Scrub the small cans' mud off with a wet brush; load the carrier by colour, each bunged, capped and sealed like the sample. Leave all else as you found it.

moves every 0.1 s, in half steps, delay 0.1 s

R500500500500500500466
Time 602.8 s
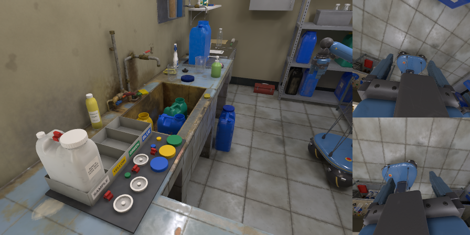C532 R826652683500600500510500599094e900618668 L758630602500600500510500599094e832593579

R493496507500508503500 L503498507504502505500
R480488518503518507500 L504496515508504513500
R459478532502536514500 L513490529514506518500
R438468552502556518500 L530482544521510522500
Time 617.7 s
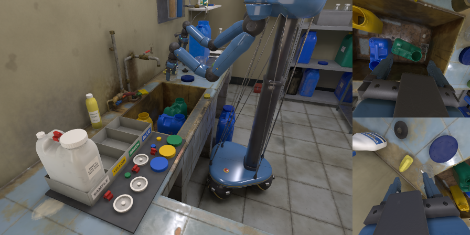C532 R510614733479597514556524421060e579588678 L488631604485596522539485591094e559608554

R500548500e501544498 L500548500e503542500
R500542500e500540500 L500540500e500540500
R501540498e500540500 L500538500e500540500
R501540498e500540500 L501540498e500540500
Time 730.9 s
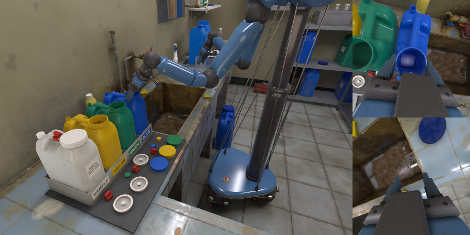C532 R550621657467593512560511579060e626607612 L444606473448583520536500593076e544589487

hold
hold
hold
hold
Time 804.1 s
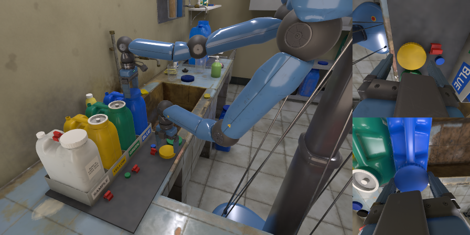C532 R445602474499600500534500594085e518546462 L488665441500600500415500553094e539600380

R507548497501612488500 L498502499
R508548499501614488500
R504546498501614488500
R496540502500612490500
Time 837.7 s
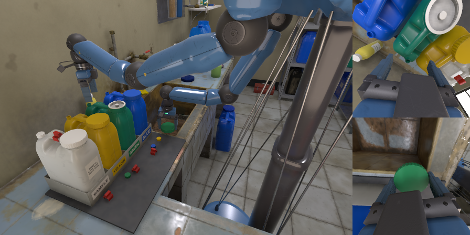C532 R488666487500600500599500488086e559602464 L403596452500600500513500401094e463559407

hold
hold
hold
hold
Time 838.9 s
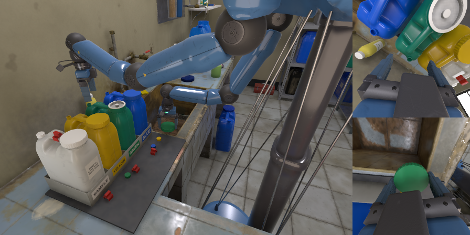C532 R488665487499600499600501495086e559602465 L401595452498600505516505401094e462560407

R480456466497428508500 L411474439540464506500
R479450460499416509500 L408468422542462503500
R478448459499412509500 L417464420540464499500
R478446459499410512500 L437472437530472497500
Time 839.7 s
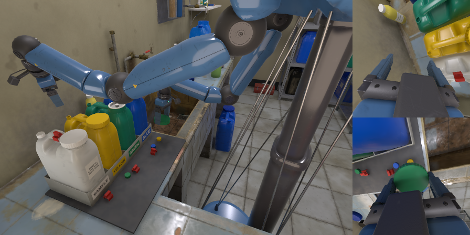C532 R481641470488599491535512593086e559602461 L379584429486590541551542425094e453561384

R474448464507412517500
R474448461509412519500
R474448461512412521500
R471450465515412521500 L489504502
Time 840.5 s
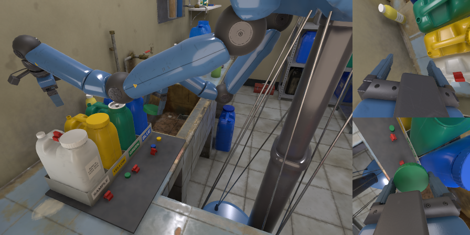C532 R470615455473595485417485555086e551599458 L379584429486590541551542425094e453561384

R451454475528416523500
R448458477529418521500
R444460479532418518500
R442464481534418515500
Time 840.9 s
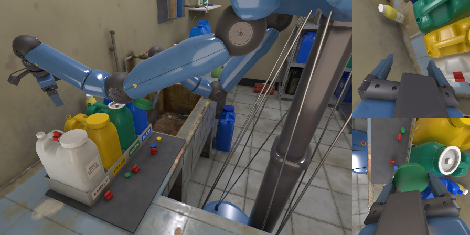C532 R461605449467593487407466490085e542594456 L379584429486590541551542425094e453561384

R441468482536418511500
R440474484536418508500
R440478484536418504500
R443480484534420500500
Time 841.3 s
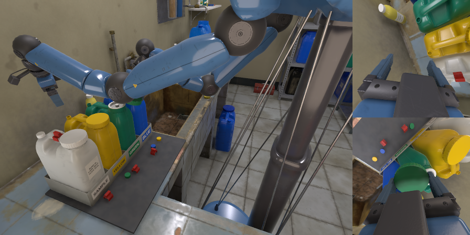C532 R449597445467594491436471429085e531586452 L379584429486590541551542425094e453561384

R446484486531426498500
R455490490524444498500
R470494493514464498500
R482498497507484497500
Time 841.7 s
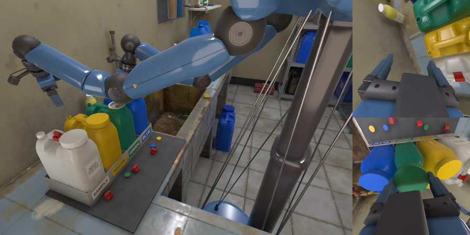C532 R441593443472596497477490403085e521576449 L378584429486590541551542425094e453561384

R488502499503496500500
hold
hold
hold
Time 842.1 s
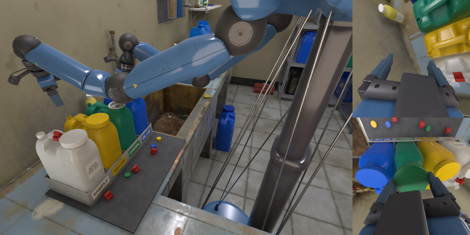C532 R440593443472596497482492402085e520574449 L379584429486590541551542425094e453561384

hold
R486508499501500496500
R483510500501500491500
R477516501501500486500
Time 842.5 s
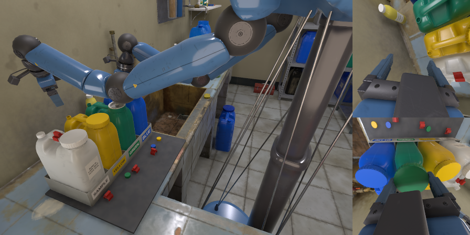C532 R440593443475597498482493402085e520574448 L379584429486590541551542425094e453561384

R472528502501500478500
R470538501501500474500
R476548500502500470500
R484560501503500468500
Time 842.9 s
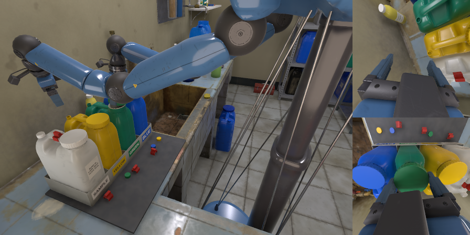C532 R436597443489599498481496402085e513564448 L379584429486590541551542425094e453561384

R495572504503500468500 L492504501500502500460
R505578504504500471500 L504506495500500503460
R512580501503500475500 L519508484501500506460
R516580499 L545510466503498510460
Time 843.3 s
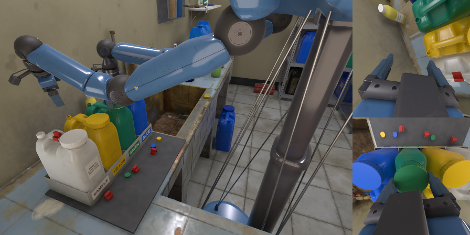C532 R433601444499600500481499402085e506551448 L380584428484590541550543425085e454563384

R516574499502506480500 L565512451507496515460
R517568500504534478500 L580516444507496517473
R514564501505564479500 L589518441505498521500
R518570503507590480500 L595520443502502521500
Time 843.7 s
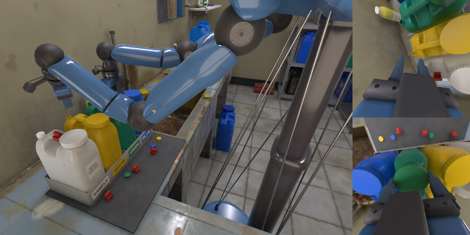C532 R433602443499600500463499407085e506550448 L397586417472585544546552428037e468582378

R522580501505604479500 L599524448500508520500
R526588499502610477500 L601532459495522521500
R527594497499612477500 L598540467486534522500
R533608499500614476500 L591552477479544522500
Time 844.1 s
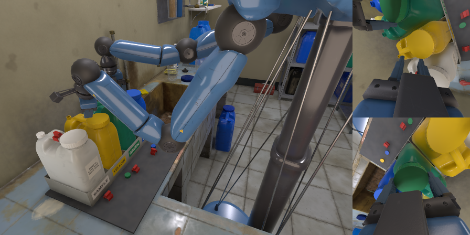C532 R431598444497600502408498460085e505547447 L420590407462580546529557423037e491599371

R531610498501614474500 L584562486473548517500
R532612501501614474500 L570576491470540508500
R532612503504612474500 L556588494468526499500
R528594503504612474500 L542600496469510492500
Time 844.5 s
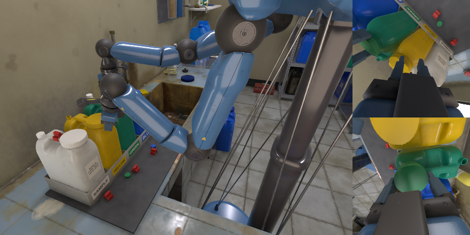C532 R433602443498600500410498544086e505548448 L438604403467585540498542409037e512606369

R513564502505612479500 L531610495468494487500
R510564503504612481500 L518618496466480485500
R508564503504612481500 L510624497466470485500
R509564504504612481500 L501624498467460491500
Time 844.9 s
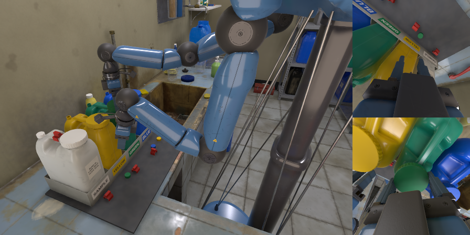C532 R434604443500600500474500596085e506551448 L446628402473595515508518402037e524607369

R515566503505612479500 L497624498470452498500
R523576502506612477500 L491618499479450505500
R526576499506612477500 L486608502487452511500
R524576498506612477500 L485584504493462510500
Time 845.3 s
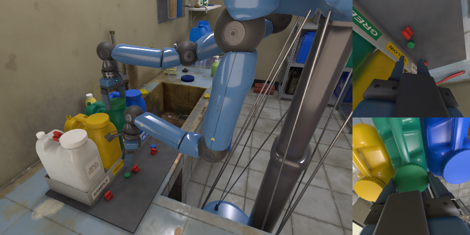C532 R433602444499600500555501583085e506550448 L445654402473596487542500409037e526608369

R521580498504612478500 L488556503497476508500
R521588498502612480500 L492528501
R531606498502614477500 L494512501
R537618500501612474500
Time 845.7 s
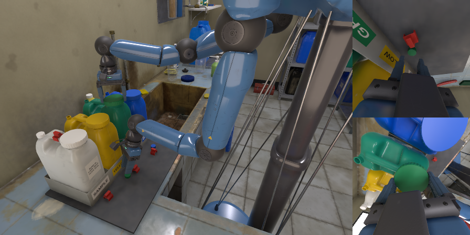C532 R431597444496600501599504513086e505547448 L444663402471594480556500417037e524607371

R536618501503612472500
R526588501505612476500
R512566501504610481500
R509566501505598479500
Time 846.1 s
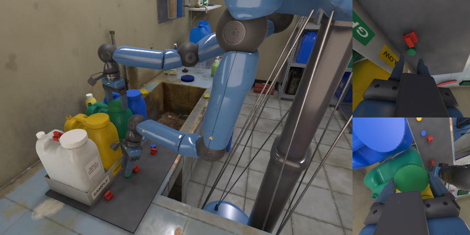C532 R435604443499600500575501434085e507551448 L444663402471594481556500417037e524607371

R508566503502580480500
R508566503502548480500
R510566503501516478510
R512562501501502481500
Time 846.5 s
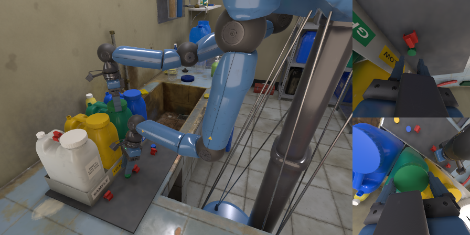C532 R433604443499600499536500407085e506551448 L444663402471594481556500417037e524608371

hold
hold
hold
hold
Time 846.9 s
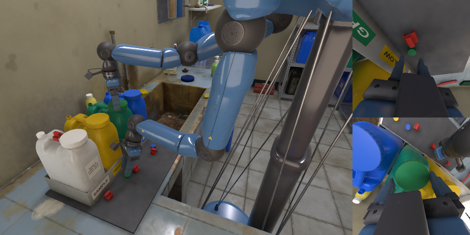C532 R433603443498600499536500407094e506550448 L444663402471594481556500417037e524607371

R515570503504500478500
hold
hold
hold
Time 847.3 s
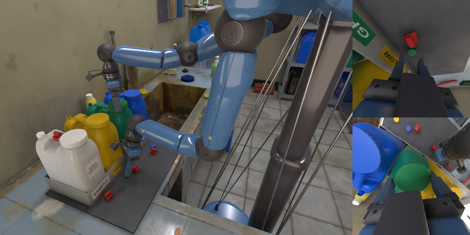C532 R433604444499600500536500407094e506550448 L444663402471594481556500417037e524607371

hold
R514562501
hold
R513560499
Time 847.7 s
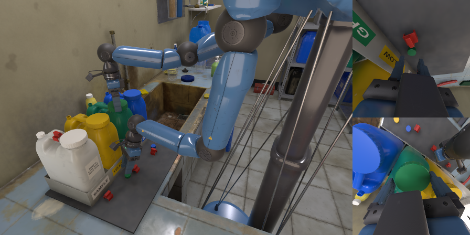C532 R434604443499600500536500407094e506550448 L444663402471594481556500417037e524607371

L496508502
hold
hold
hold
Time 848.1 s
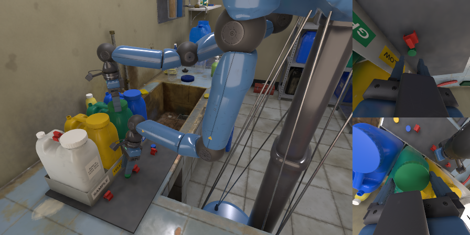C532 R434604443499600500536500407094e506550448 L444663402471594481556500417037e524607371

R516560499501468481500
R517560497500432480500
R516560499500410480500
R512558501498398482500
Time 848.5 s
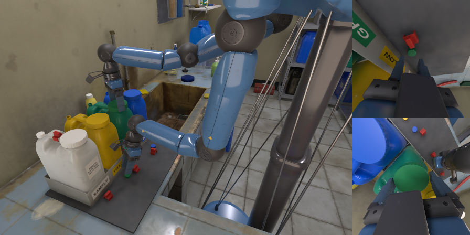C532 R434604443500600500565500424094e507551448 L444663402471594481556500417037e524607371

R512558501497392480500
R512558501497392480500
R510558503498392482500
R512558501498392482500
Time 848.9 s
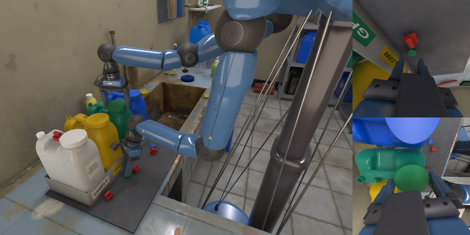C532 R434604443500600500600500495094e507551448 L444663402471594481556500417037e524607371

R512558501498390482500
R510558500498390482500
R510556500498390482500
R512556501497390480500
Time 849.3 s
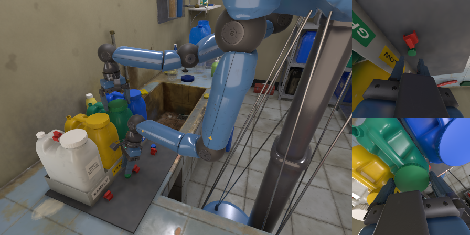C532 R434604443499600500571501570094e507552448 L444663402471594481556500417037e524607371

R512558501497392480500
R510558503498392482500
R512558501498390482500
R512558501498390482500
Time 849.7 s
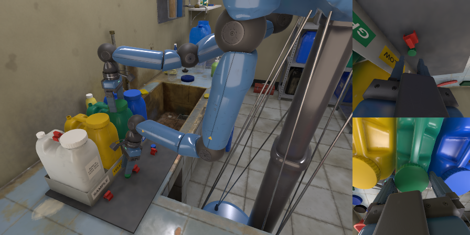C532 R434604443499600500496500600094e507552448 L444663402471594481556500417037e524607371

R510558500498392482500
R512558501498392482500
R512558501498390482500
R512558501498390482500
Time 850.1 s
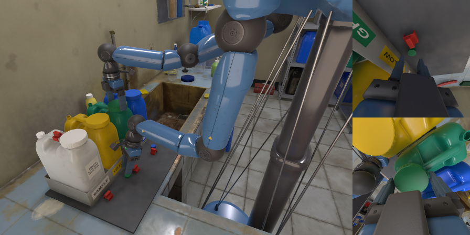C532 R434604443499600500423500564094e507552448 L444663402471594481556500417037e524607371

R512558501498392482500
R512558501498394482500
R512558501498404482500
R509556501500422480500
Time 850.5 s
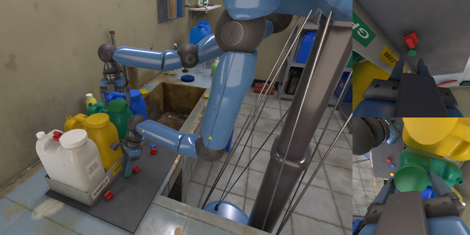C532 R435604443499600500401499488094e507552448 L444663402471594481556500417037e524607371

R509558501501456481500
R512558501501486481460
R514562501502498480460
R512558501501500481460
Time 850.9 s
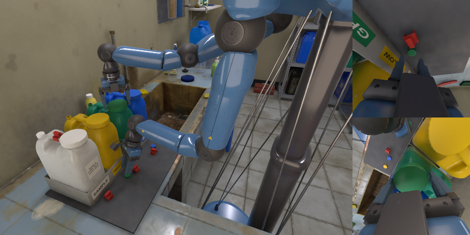C532 R434604443499600500408499461094e507552448 L444663402471594481556500417037e524607371

hold
R512560501501500481460
R512560501502502480490
R512560501502502480490
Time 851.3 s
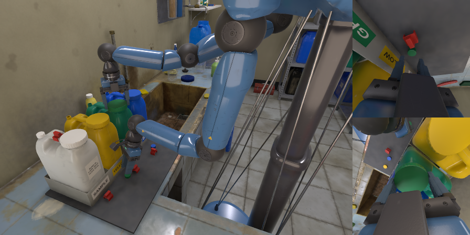C532 R434604443499600500408499461085e507552448 L444663402471594481556500417037e524607371

R512560501501500481490
hold
hold
hold
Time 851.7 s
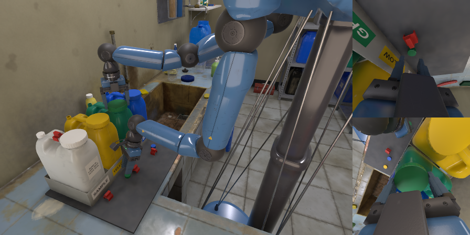C532 R434604443499600499408499461085e507552448 L444663402471594481556500417037e524607371

hold
hold
R517564500502500480500
hold
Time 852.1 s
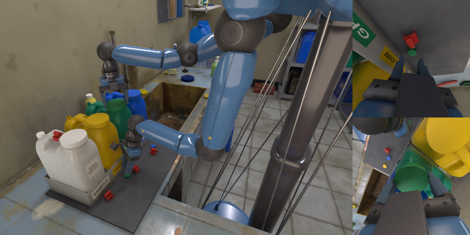C532 R433602443498600500408499461085e506551448 L444663403471594481556500417037e524607371

hold
hold
hold
hold
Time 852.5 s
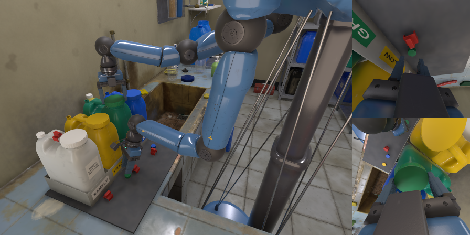C532 R432597443497600501408497461085e506548447 L444663403471594481556500417037e524607371

hold
R520572502501532478500
R512560501504566481500
R508560499506590482500
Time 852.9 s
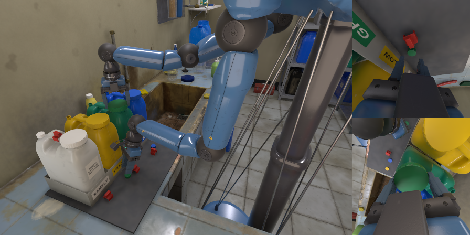C532 R435604443499600500403499477085e507552448 L444663402471594481556500417037e524607371

R507560497506604482500 L493506500
R506560499504610481500
R506560499504610481500
R507560497504610481500
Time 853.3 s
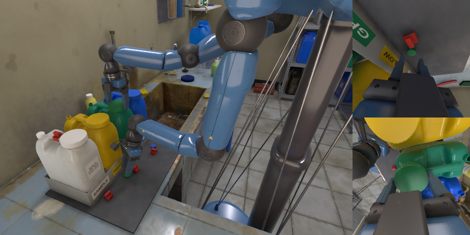C532 R435604443499600500414499552085e507552448 L444663402471594481556500417037e524607371

R505560496504610481500
R506560499504610481500
R506560499503610482500
R506560499503610482500
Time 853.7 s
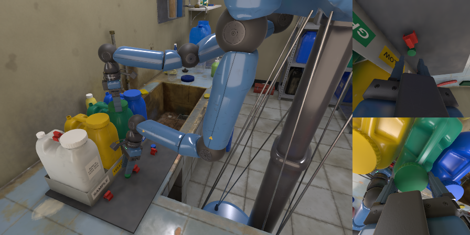C532 R435604443500600501480499598085e507552448 L444663402471594481556500417037e524607371

R506560499503610482500
R513562499504610481500
R521570498504610481500
R525576496502610480500
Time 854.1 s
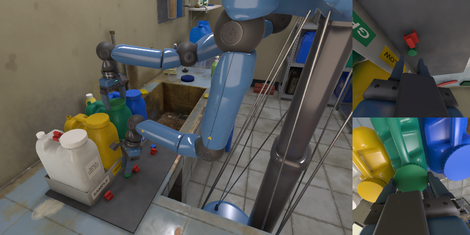C532 R433602443498600501560500580085e506550447 L444663403471594481556500417037e524608371

R525584496501608478500
R525592496498608479500
R528608498498610476500
R530610499500610476500
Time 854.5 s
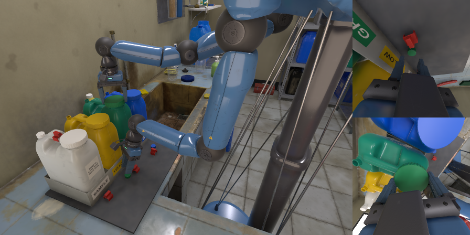C532 R432598443497600501599503510085e506549447 L444663402471594481556500417037e524607371

R529604501502608477500
R522578501502596480500
R512556501501582481500
R510556503501558481490
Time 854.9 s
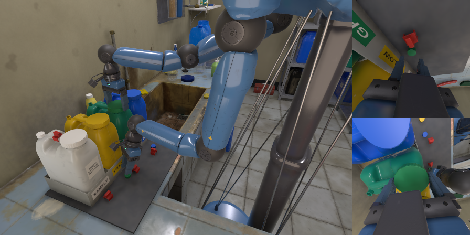C532 R435605442499600500583501444087e507552447 L444663402471594481556500417037e524607371

R512556504502530480490
R512556501502514480490
R512556501501508481500
R512556501
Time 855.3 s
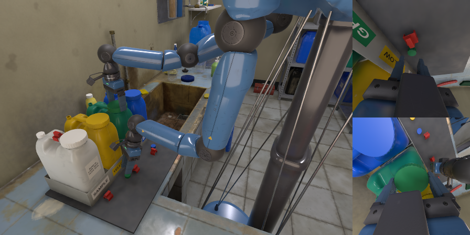C532 R434605443500600500572500430085e507552448 L444663402471594481556500417037e524607371

hold
hold
hold
hold
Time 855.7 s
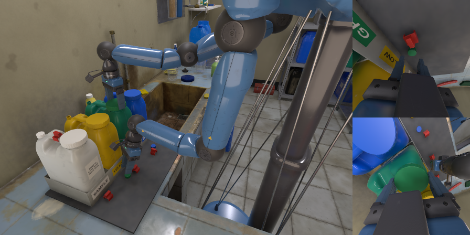C532 R433602442499600498571500430085e506551448 L444663402471594481556500417037e524607371

hold
hold
R524590505506502477510
hold
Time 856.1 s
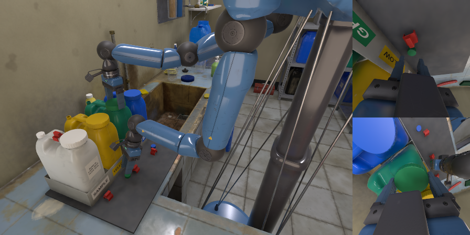C532 R434603442499600498571500429085e506550448 L444663402471594481556500417037e524607371

hold
hold
hold
hold
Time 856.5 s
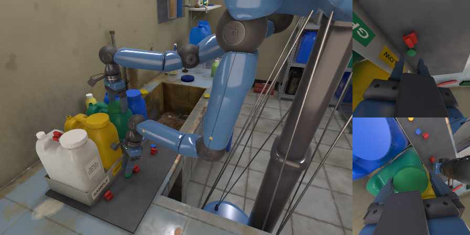C532 R435605443500600500570500429094e507553448 L444663402471594481556500417037e524607371

hold
hold
hold
hold
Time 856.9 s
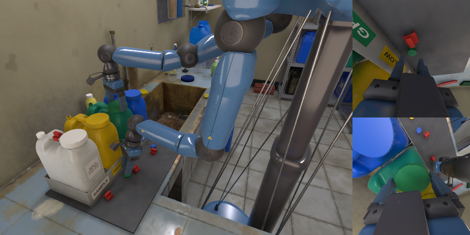C532 R434605443500600500570500429094e507552448 L444663402471594481556500417037e524607371

hold
R510560500
R511560498501500481460
R512558497501500481460
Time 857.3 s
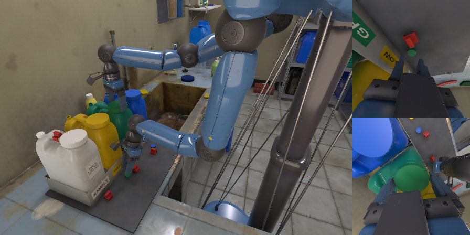C532 R434604443499600499570500429094e507552448 L444663402471594481556500417037e524607371

R513558499504500481460
R512558501504500481460
R513558502501500481490
R513560502501500481490
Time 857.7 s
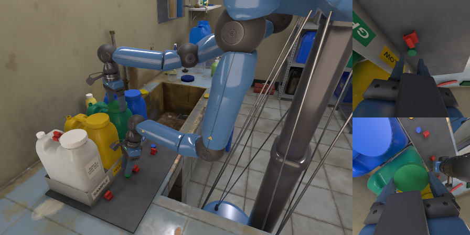C532 R434604442499600500570500429085e507552447 L444663402471594481556500417037e524607371

R514562501502500480490
R516562499502508480500
R517566500502514480500
R517568500502520480500
